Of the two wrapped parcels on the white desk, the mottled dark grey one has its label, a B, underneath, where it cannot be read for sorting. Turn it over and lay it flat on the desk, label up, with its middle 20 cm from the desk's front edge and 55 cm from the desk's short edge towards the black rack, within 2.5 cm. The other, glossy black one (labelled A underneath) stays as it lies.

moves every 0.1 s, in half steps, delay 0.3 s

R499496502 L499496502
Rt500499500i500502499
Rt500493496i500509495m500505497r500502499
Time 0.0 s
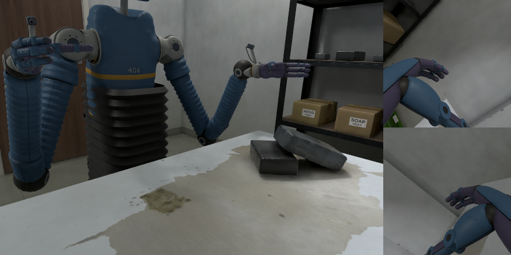C516 R437499387598489482481499402116t515473639i523611642m506611642r489611637e353614467 L590510489516494401401498484116t515527639i523389642m506389642r489389637e525614600

Rt500485491i500517489m500514492r500510495 L501498503
Rt500481487i500516488m500518488r500518489
Rt500486487i500515488m500512490r500519486
R501496503m500511491r500511490
Rr500507494
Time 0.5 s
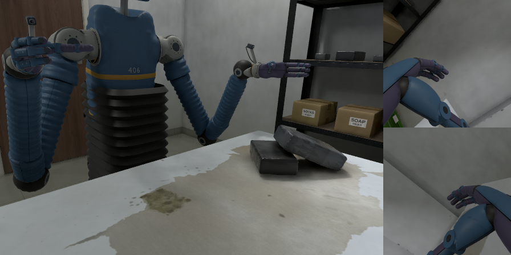C516 R437499387598489482481500402116t515465635i523620637m506617638r489615636e353613466 L590510489516494401401498484116t515527639i523389642m506389642r489389637e525614600

hold
Ri500499501m500500501r500500501
R522500507499500504500t500501503i500496504m500495504r500495504
R556504513499500509500t500503504i500495505m500494505r500494504
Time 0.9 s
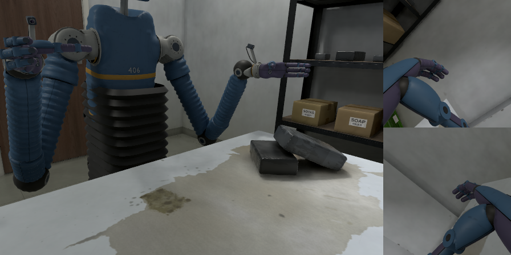C516 R437499387598489482481500402116t515451622i523635625m506634626r489634622e353613466 L590510489516494401401498484116t515527639i523389642m506389642r489389637e525614600

R586506519500500514500t500503504i500495504
R600508523500500519500t500503502i500497501m500498501
R605510526500500519500t500509506i500493503m500496501
R604512528500500519500t500501500i500499500m500499500e564492473
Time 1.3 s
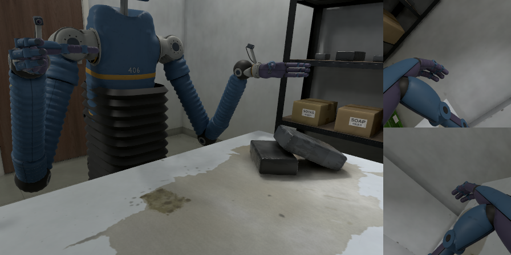C516 R442500388598492482482499402116t515453625i523632628m506631629r489631624e357613465 L590510490516494401401498484116t515527639i523389642m506389642r489389637e525614600

R604514528498500521500t500498499i500502500m500501500e562488471
R603514530498500521500i500503499e565486474
R602514531500500522500t500498499
R603516532500498522500
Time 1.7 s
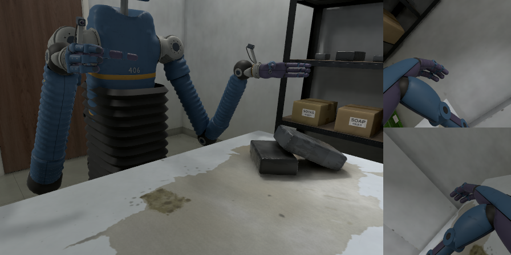C516 R465504393598505481482496402116t515459630i523626631m506627631r489630625e371612459 L590510489516494401401498484116t515527639i523389642m506389642r489389637e525614600

R603516532499498523500e571482480
R599516535499500523500e570480481
R599518535499500523500e570478484
R601520536499500523500e565474478
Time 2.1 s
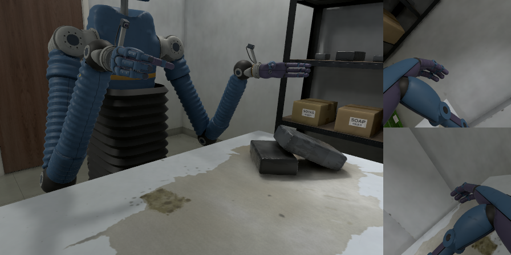C516 R487509399596520481482492402116t515455627i523629630m506629630r489630625e387609454 L590510490516494401401498484116t515527639i523389642m506389642r489389637e525614600

R600522537499498523500e544458452
R597524538501498524500e547456454
R597524535500500526500e561458466
R597526538500500526500e556446455
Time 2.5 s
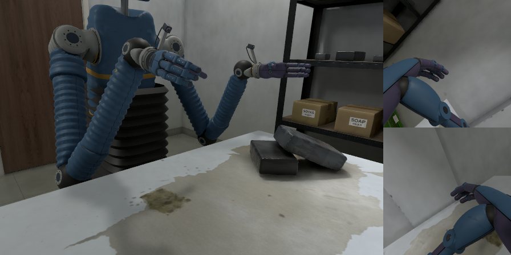C516 R510514407591536481484488402116t515455627i523629630m506629630r489630625e402604450 L590510490516494401401498484116t515527639i523389642m506389642r489389637e525614600

R597528538500500529500e554440454
R595530534500498529500e556432451
R595532534500498529500e566440469
R593536530499500531500e575454495
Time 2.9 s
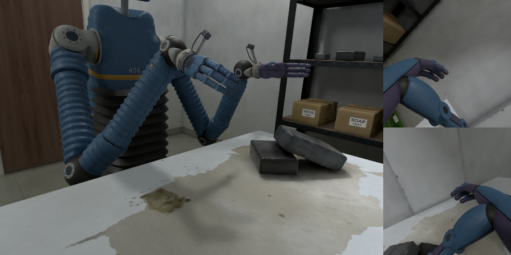C516 R531521415583553480486485402116t515455627i523629630m506629630r489630625e414593440 L590510490516494401401498484116t515527639i523389642m506389642r489389637e525614600

R587534529499500531500e579462511
R577534525498498528500e569466515
R567530518499498523500e559472515
R556526513501500520500e552474513
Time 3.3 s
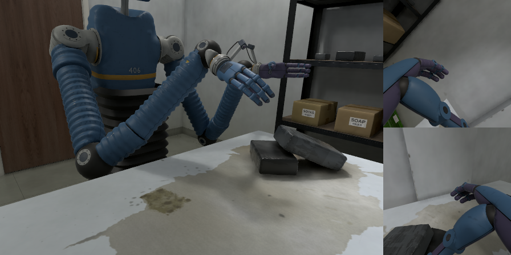C516 R552530422569570480490482402116t515455627i523629630m506629630r489630625e428581434 L590510490516494401401498484116t515527639i523389642m506389642r489389637e525614600

R535518509500500514500 L496496499
hold
R498496499
hold
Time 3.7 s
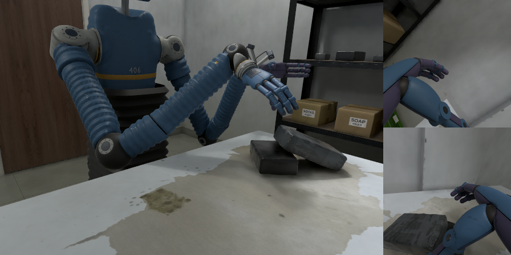C516 R567539426555581480494480402116t515455627i523629630m506629630r489630625e442574437 L590510490516494401401498484116t515527639i523389642m506389642r489389637e525614600

hold
hold
R497496501 L497496501
R494494501
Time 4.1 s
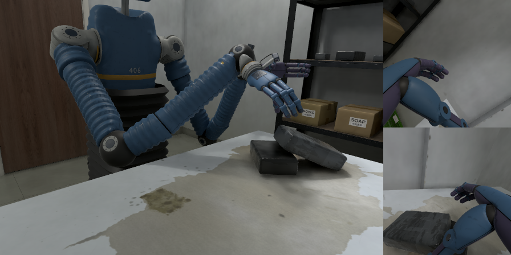C516 R568540427552583479495479402116t515455627i523629630m506629630r489630625e444573438 L590510490516494401401498484116t515527639i523389642m506389642r489389637e525614600

hold
R496494499
hold
hold
R512518496500504500500
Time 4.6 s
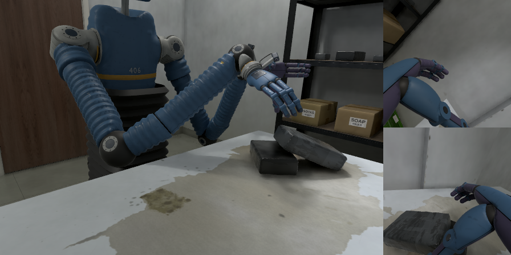C516 R568539427553583479494479402116t515455627i523629630m506629630r489630625e444573438 L590510490516494401401498484116t515527639i523389642m506389642r489389637e525614600

R527542492501508498500
R531556489501508498500
R527554489500508500500e505512518
R520550492500508500500e503510514
R514544493499506497500e500512514
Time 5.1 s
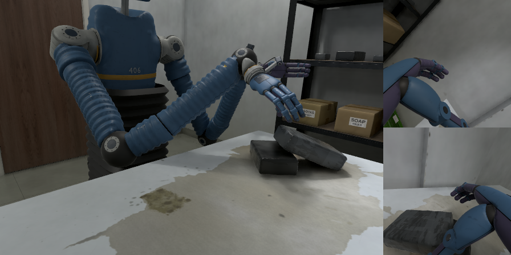C516 R571544426552583478492480402116t515455627i523629630m506629630r489630625e445574440 L590510490516494401401498484116t515527639i523389642m506389642r489389637e525614600

R509536494e498512511
R506526494
R502512497500500500500
hold
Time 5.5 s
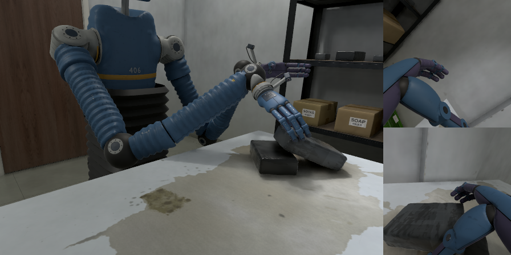C516 R576556424551582476486480403116t515455627i523629630m506629630r489630625e445577443 L590510490516494401401498484116t515527639i523389642m506389642r489389637e525614600

hold
hold
Rt500501501i500499501m500498501r500499501
Rt500505504i500495504m500495504r500496504
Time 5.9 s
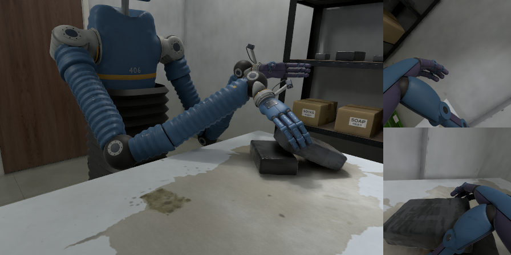C516 R577560423551582475486480403116t515455627i523629630m506629630r489630625e444578444 L590510490516494401401498484116t515527639i523389642m506389642r489389637e525614600

Rt500508506i500492506m500492506r500492506
Rt500510506i500490507m500490507r500490507
Rt500509506i500489507m500489507r500490507
Rt500507504i500489506m500489506r500490506
Rt500504502i500489503m500489503r500489504
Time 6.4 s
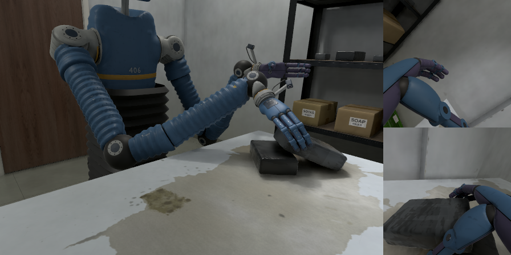C516 R577560423551582475486480403116t515460631i523624634m506624634r489625629e444578444 L590510490516494401401498484116t515527639i523389642m506389642r489389637e525614600

Rt500505502i500490501m500490501r500489502
Rt500507503i500502500m500490500r500489500
Rt500501501i500499501m500501500r500494500
Rt500513504i499490501m500497500r500498500
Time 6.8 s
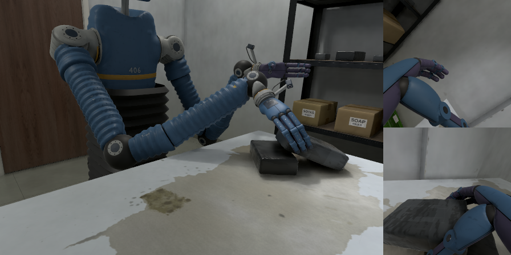C516 R577560423551582475486480403116t515470637i523608642m506608642r489609637e444578444 L590510490516494401401498484116t515527639i523389642m506389642r489389637e525614600

Rt500529507i499479501m500491500r500495501
Rt500542509i499475501m500487500
Rt500540510m500484500r501492501
Rt499535507i499470502m500482500
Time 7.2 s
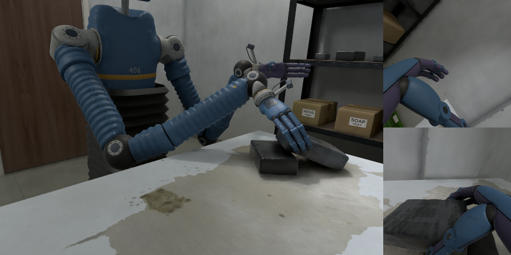C516 R577560423551582475486480403116t515470637i523608642m506607642r489608637e444578444 L590510490516494401401498484116t515527639i523389642m506389642r489389637e525614600

Rt499526504m500482500r501490502
Rr500490501
R496492499
R492466494497496508500
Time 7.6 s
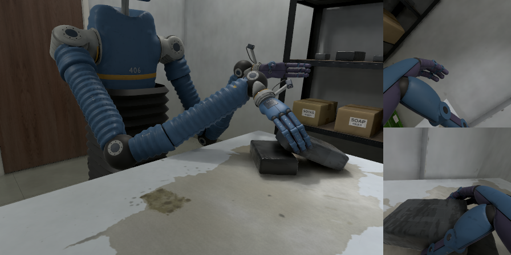C516 R577560423551582475486480403108t515484642i523607642m506606642r490608637e444578444 L590510490516494401401498484116t515527639i523389642m506389642r489389637e525614600

R485434490495492516500
R471414483493488522500e508444455
R456412473491484528500t502527505e495440442
R442418464489482531500e485442440
R436430463489482531500e475448440
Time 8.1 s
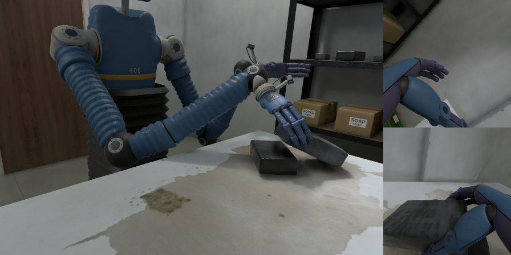C516 R576554422547585475490477403108t514482642i523606642m506606642r489607638e446574441 L590510490516494401401498484116t515527639i523389642m506389642r489389637e525614600

R431440459490484529500e465452441
R426450456490484529500e457458442
R420458454489484531500t501526505i499473502r500491501e447462443
R417466452489484531500e440466446
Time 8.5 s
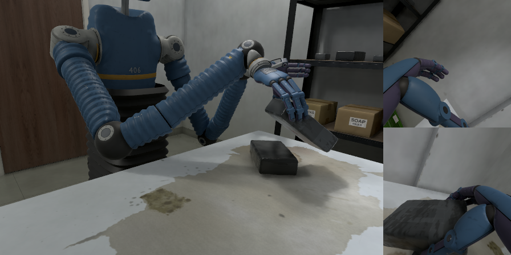C516 R564538414531591473508469405109t515482642i523606642m506606642r489606638e443562428 L590510490516494401401498484116t515527639i523389642m506389642r489389637e525614600

R414472453489484531500e433470449
R414480453489482531500e429472451
R416484454489482531500t500526505e426472456
R416490454490484529500e424474459
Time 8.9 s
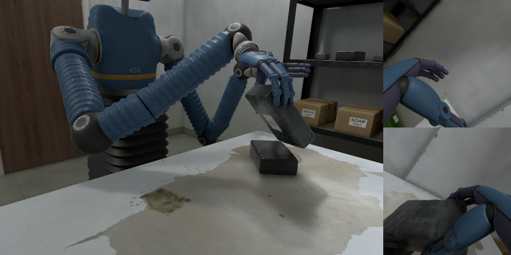C516 R547530404513594467527465410109t515482642i523605643m506605642r489606638e431553415 L590510490516494401401498484116t515527639i523389642m506389642r489389637e525614600

R417496455490484529500e423476464
R421506457489484531500e422482470
R427512461489484531500t500525505r501491501e424480474
R432522465490484529500
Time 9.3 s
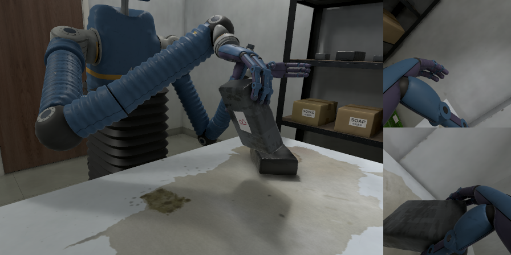C516 R528527393496591460546466418109t515481641i523605643m506605643r489606638e415546405 L590510490516494401401498484116t515527639i523389642m506389642r489389637e525614600

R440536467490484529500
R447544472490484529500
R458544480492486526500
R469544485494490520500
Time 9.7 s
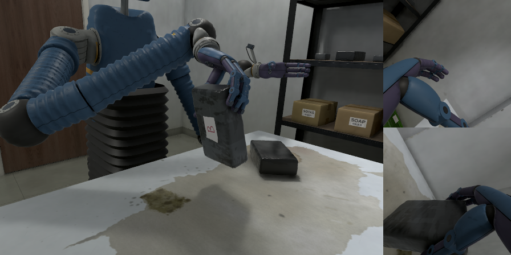C516 R511530384481585451563472428109t515481641i523605643m506604643r490605638e398542399 L590510490516494401401498484116t515527639i523389642m506389642r489389637e525614600

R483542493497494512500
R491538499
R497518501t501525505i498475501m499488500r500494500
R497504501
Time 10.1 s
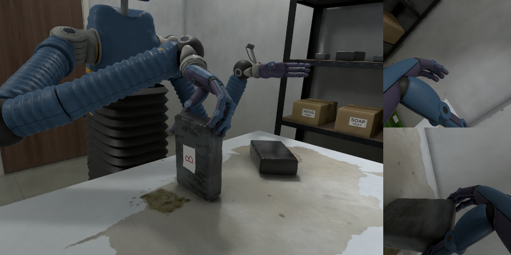C516 R502540378471577443575481436109t514480641i524604643m506604643r489603638e386542397 L590510490516494401401498484116t515527639i523389642m506389642r489389637e525614600

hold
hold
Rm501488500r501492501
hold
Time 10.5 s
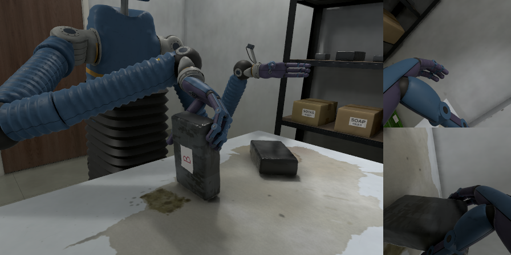C516 R501545378470576442576482437109t515480641i522604643m505603643r489604638e383545398 L590510489516494401401498484116t515527639i523389642m506389642r489389637e525614600

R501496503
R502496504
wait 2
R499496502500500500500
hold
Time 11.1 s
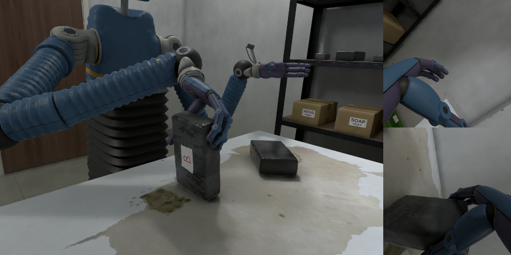C516 R501545378470576442576482437109t515480641i522604643m506603643r490604638e384545398 L590510490516494401401498484116t515527639i523389642m506389642r489389637e525614600

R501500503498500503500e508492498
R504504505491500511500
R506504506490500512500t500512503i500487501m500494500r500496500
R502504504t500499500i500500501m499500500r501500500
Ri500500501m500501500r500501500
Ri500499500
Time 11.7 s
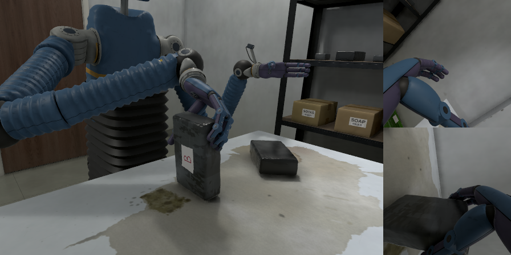C516 R501545378468573439576482438109t515480641i522604643m506603643r490604638e385543397 L590510490516494401401498484116t515527639i523389642m506389642r489389637e525614600

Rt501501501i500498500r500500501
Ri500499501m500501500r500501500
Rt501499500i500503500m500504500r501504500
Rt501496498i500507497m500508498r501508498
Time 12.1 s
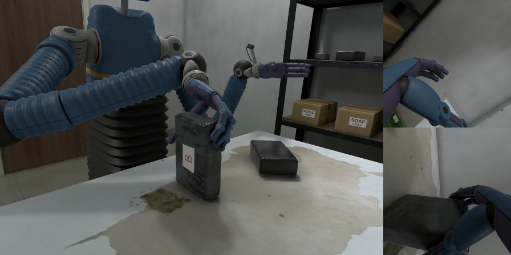C516 R502546379466571438577483438116t514476640i522608643m506606643r489606638e386543397 L590510490516494401401498484116t515527639i523389642m506389642r489389637e525614600

Ri501507496m500508497r501508497
Rt501496498m500503499
R503482507502500497500t501496498m500501499r499502498
R511456517509500489500t501493496i500504497m500504497r499503497
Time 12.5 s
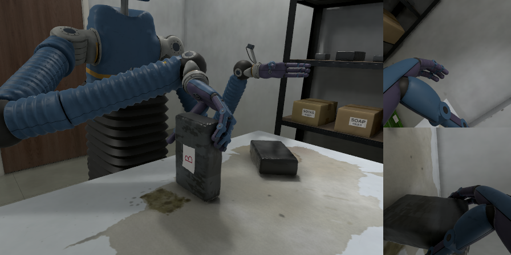C516 R502546379465571438577483438116t515473638i522613641m506611642r490612637e386543397 L590510490516494401401498484116t515527639i523389642m506389642r489389637e525614600

R514438519517500482500t500491495i500507495m500508495r500507495
R509434516523500477500t499493495i500508494m500509494r500508495
R502442508525500473500t499496497i500505497r500505497
R495454504526500472500i500501499e489508502
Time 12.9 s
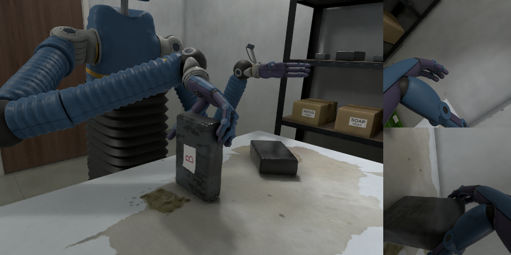C516 R503543380468573440576483438116t516466635i523619638m506616639r489618634e388543397 L590510490516494401401498484116t515527639i523389642m506389642r489389637e525614600

R489466498526500472500i500498501
R486472493526500472500i500498501
R483478489526500472500
R482484488526500472500
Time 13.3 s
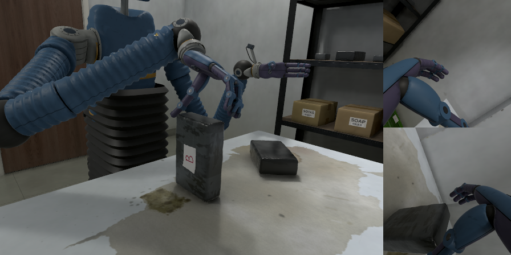C516 R505532383483588455573480434116t515459630i523626632m506625634r489626629e388543398 L590510490516494401401498484116t515527639i523389642m506389642r489389637e525614600

R480490487526500472500
R480496487526500472500
R480500487523500472500
R481504485523500472500
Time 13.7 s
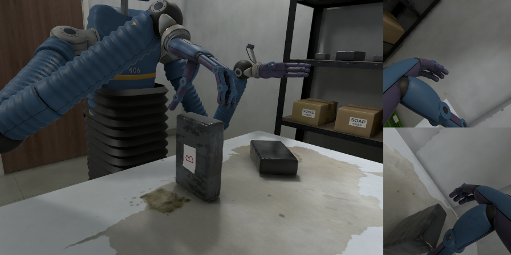C516 R503528382503596474569479430116t515459630i523624633m506625633r489626629e382548399 L590510490516494401401498484116t515527639i523389642m506389642r489389637e525614600

R481508485526500472500e460538521
R481512485526500472500
R483518486526500472500
R483524489526500472500
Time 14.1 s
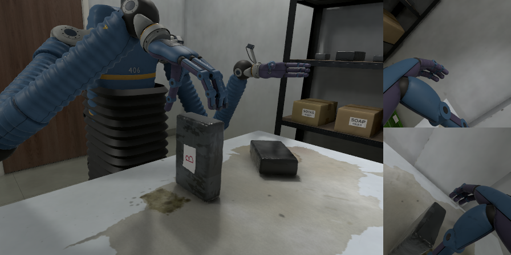C516 R500528379523597492564479426116t515459630i523624633m506625633r489626629e374556403 L589510490516494401401498484116t515527639i523389642m506389642r489389637e525614600

R487528491526500472500
R489532491525502473500
R494540494525502473500m500499500r500499501
R498548499526500472500t500505503i500497501m500497500
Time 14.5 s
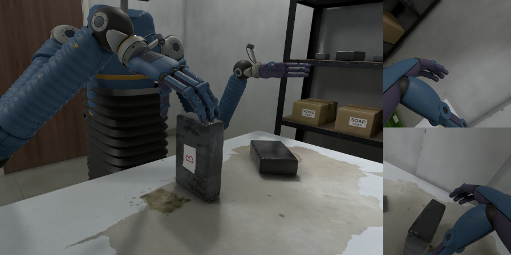C516 R497532377543590511560481423116t515459630i523624633m506625633r489626629e365566409 L589510489516494401401498484116t515527639i523389642m506389642r489389637e525614600

R505556503525500473500t500503502i500498502m500497502r500497502
R512558508523500477500t500504503i500498501m500499501
R516554513517500482500t500511506i499493502m500497501r500496502
R514544514512500486500t500499500i500499502m500499502
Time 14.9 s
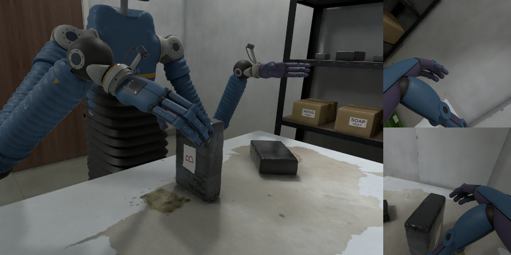C516 R497541376560575527556484419116t515460631i523624634m506624633r489625630e359578419 L589510489516494401401498484116t515527639i523389642m506389642r489389637e525614600

R511528512506500492500t500499499i500502499m500501500
R507510507502500497500t500509504i500494502m500496501
Rt500497498i500499501m500498501
Rt500497499i500503500m500501500
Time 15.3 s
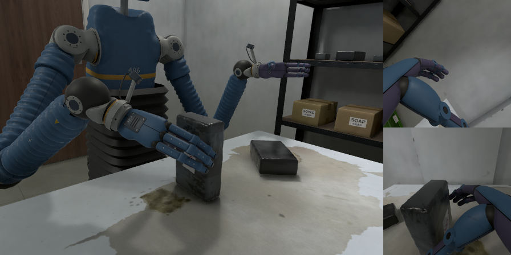C516 R500552378570562537554488417116t515468636i523619636m506621635r490621632e359589429 L589510489516494401401498484116t515527639i523389642m506389642r489389637e525614600

Rt500505502i500496501m500497501
R499496502t500500499i500498502m500498502r500498502
Rt500501500i500496504m500495504r500494504
Rt500501501i500495504m500493505r500491505
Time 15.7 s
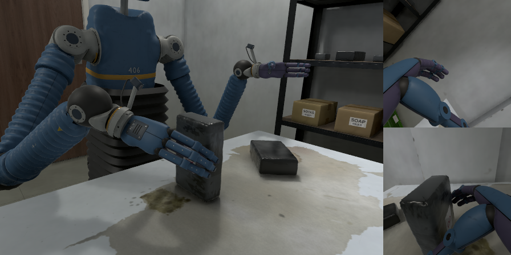C516 R501554379571560537554488417116t515465635i523619637m506620636r490620632e359590430 L589510489516494401401498484116t515527639i523389642m506389642r489389637e525614600

Rt500507504i500491503m500490504r500490503
Rt500509504i500489502m500490502r500490501
Rt500509503i500501500m500490500r500490500
Rt500509502m500489500r500490500
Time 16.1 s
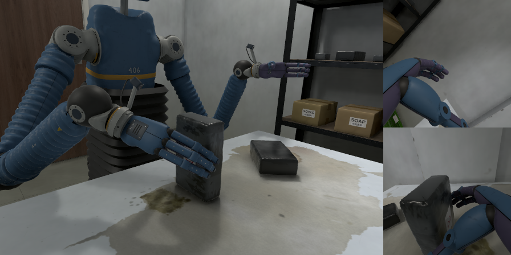C516 R501554379571560537554488417116t515469637i523614641m506614640r490614636e359590430 L589510489516494401401498484116t515527639i523389642m506389642r489389637e525614600

Rt500501500i500496500m500499500r500497500
Rt500514504i500483502m500495500
Rt500529506i499475502m500491500
Rt500535506i499478501m500488500
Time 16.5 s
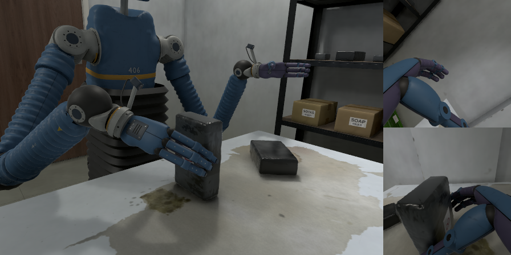C516 R501554379571560537554488417113t515479641i523611642m506604642r490601637e359590430 L589510490516494401401498484116t515527639i523389642m506389642r489389637e525614600

Rt500539505i499473499m500482499
Rt501537505i499472499r500496500
Rr500495500
hold
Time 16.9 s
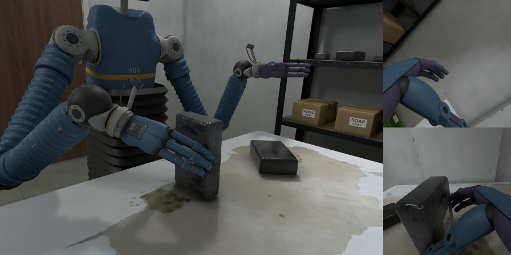C516 R501554379570560537554488417106t515483642i523604643m506604642r490601637e359590430 L589510490516494401401498484116t515527639i523389642m506389642r489389637e525614600

R501490503494500506500
R502478504483500515500
R504470505477500521500
R504470505475500524500
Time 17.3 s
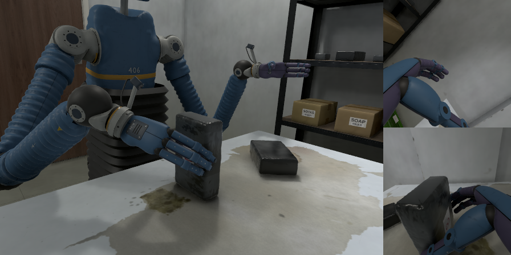C516 R501554379570561537554488417106t515482642i523603642m506603642r490596637e359590430 L589510489516494401401498484116t515527639i523389642m506389642r489389637e525614600

R504476505473500526500
R504478505473500526500
R502482504473500526500t504537506i498473500
R502486504473500526500
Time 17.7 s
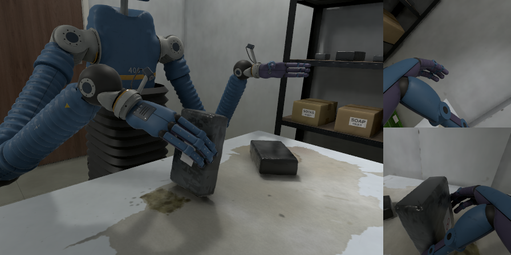C516 R501550379559577526557483419106t513482642i523603642m506603642r490596637e360583423 L589510489516494401401498484116t515527639i523389642m506389642r489389637e525614600

R504492505475500527500
R504494505475500527500
R504498505473500526500
R504502505473498526500t502536506
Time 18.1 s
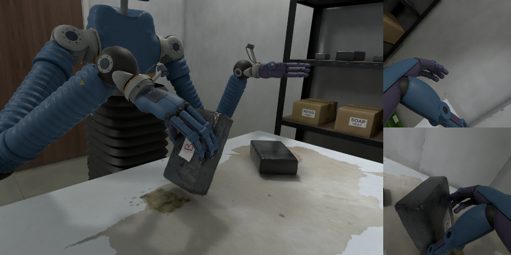C516 R501549378543590509560479423107t515482642i523603642m506603642r490596637e363575416 L589510489516494401401498484116t515527639i523389642m506389642r489389637e525614600

R504506505473500526500
R504508505475500527500
R504512505475500527500
R505514503473500526500
